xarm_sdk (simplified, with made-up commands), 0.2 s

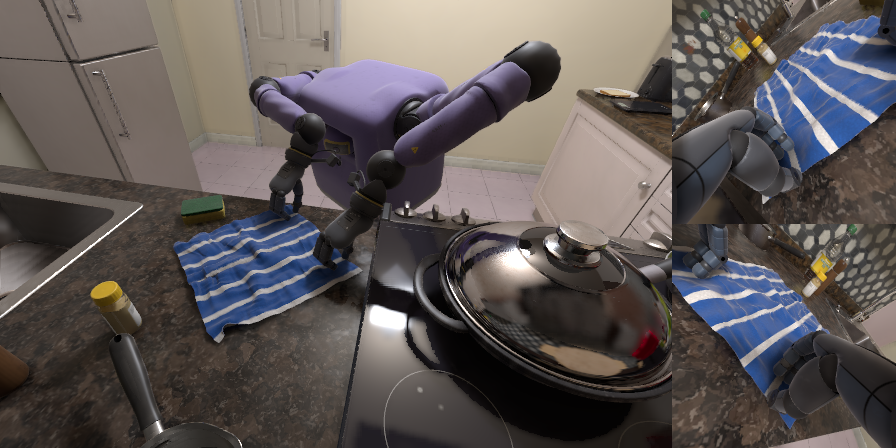R 505 204 -7, 0 0 -100, 98 19 0, 19, tips 17 22 106, 26 56 106, 7 56 106. L 508 405 -7, 0 0 -100, -100 -3 0, 23, tips 17 -19 106, 26 -57 106, 7 -57 106. Camera 784 766 430, -48 -63 -61, -80 60 1
right.set_servo_cartesian([504.8, 203.9, -6.5, -179.8, 0.0, 101.1])
right.set_gripper_position(192)
right.move_thumb(17.1, 21.6, 105.5)
right.move_index(26.3, 55.9, 106.3)
right.move_middle(7.2, 55.9, 106.3)
left.set_servo_cartesian([508.5, 405.2, -6.8, 179.9, -0.1, -88.3])
left.set_gripper_position(234)
left.move_thumb(16.8, -18.9, 105.8)
left.move_index(26.3, -57.2, 106.0)
left.move_middle(7.2, -57.2, 106.0)

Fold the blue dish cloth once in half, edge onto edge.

right.set_servo_cartesian([509.0, 204.9, -9.0, -179.5, 0.1, 101.2])
right.set_gripper_position(110)
right.move_thumb(17.1, 25.6, 105.5)
right.move_index(26.3, 50.9, 106.3)
right.move_middle(7.2, 50.9, 106.3)
left.set_servo_cartesian([513.8, 406.5, -8.5, 179.9, 0.0, -88.3])
left.set_gripper_position(147)
left.move_thumb(16.9, -23.7, 105.7)
left.move_index(26.3, -53.2, 107.0)
left.move_middle(7.2, -53.2, 107.0)
